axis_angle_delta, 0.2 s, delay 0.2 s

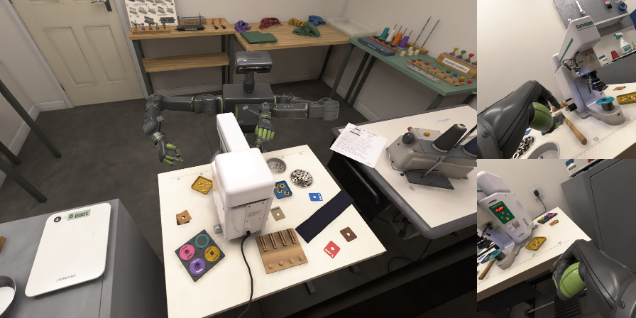R 424 -357 767, 26 85 -46, 96 -29 1, 0, tips 21 44 80, 17 48 125, 6 44 74, -10 40 66, -22 39 60. L 447 -14 864, 72 -30 -62, -66 -2 -76, 4, tips 15 -33 124, 16 -61 126, 6 -44 74, -10 -40 66, -22 -39 60. Base. Camera 1119 -190 1515, -67 10 -73, 10 99 4

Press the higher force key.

right position: 5.8 1.0 7.0; rotation: 0.94 -0.25 -0.24 11.7; thumb: 0.0 0.0 0.0; index: 0.0 0.0 0.0; middle: 0.0 0.0 0.1; ring: 0.0 0.0 0.0; little: 0.0 0.0 0.0
left position: 0.6 -4.9 -1.8; rotation: 0.13 -0.97 -0.18 13.7; gripper: 0.4; thumb: 0.0 0.0 0.0; index: 0.0 0.0 0.0; middle: 0.0 0.0 0.0; ring: 0.0 0.0 -0.1; little: 0.1 0.0 0.0
base: 0.0 0.0 0.0
